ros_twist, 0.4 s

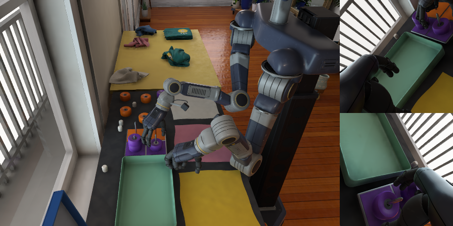R 495 101 74, 0 0 -100, 75 66 0, 75, tips 14 2 124, 24 91 126, 6 91 125, -10 41 66, -22 39 59. L 398 339 153, 0 0 -100, -94 35 0, 75, tips 14 -2 124, 24 -91 126, 6 -92 125, -10 -40 66, -21 -39 60. Base. Camera 484 958 848, -5 -80 -60, -100 6 0

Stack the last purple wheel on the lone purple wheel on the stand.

right_twist: {linear: {x: -0.001, y: -0.021, z: 0.126}, angular: {x: -0.02, y: 0.00, z: -0.03}}
right_gripper: {position: 0.075}
right_thumb: {thumb_x: 0.000, thumb_y: 0.000, thumb_z: 0.000}
right_index: {index_x: 0.000, index_y: 0.000, index_z: 0.000}
right_middle: {middle_x: 0.000, middle_y: 0.000, middle_z: 0.000}
right_ring: {ring_x: 0.000, ring_y: 0.000, ring_z: 0.000}
right_little: {little_x: 0.000, little_y: 0.000, little_z: 0.000}
left_twist: {linear: {x: 0.000, y: 0.000, z: 0.000}, angular: {x: 0.00, y: 0.00, z: 0.00}}
left_gripper: {position: 0.074}
left_thumb: {thumb_x: 0.000, thumb_y: 0.000, thumb_z: 0.000}
left_index: {index_x: 0.000, index_y: 0.000, index_z: 0.000}
left_middle: {middle_x: 0.000, middle_y: 0.000, middle_z: 0.000}
left_ring: {ring_x: 0.000, ring_y: 0.000, ring_z: 0.000}
left_little: {little_x: 0.000, little_y: 0.000, little_z: 0.000}
cmd_vel: {linear: {x: 0.000, y: 0.000}, angular: {z: 0.000}}
